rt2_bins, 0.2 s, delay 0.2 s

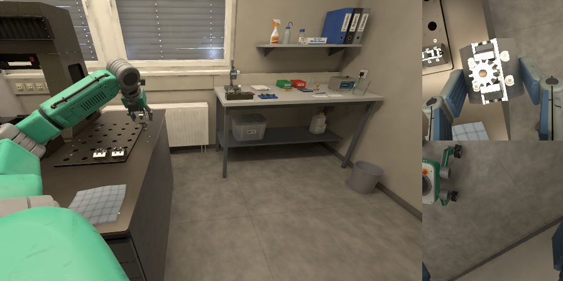R 361 -474 321, 0 0 -100, 0 -100 0, 116. L 398 753 199, 31 39 -87, 78 -62 0, 53. Base. Head 45 28. Camera 108 66 468, 62 62 -48, 71 -71 0

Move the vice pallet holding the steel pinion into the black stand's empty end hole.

0 128 128 128 128 128 128 0 128 128 128 128 128 128 159 133 122 128 128 128
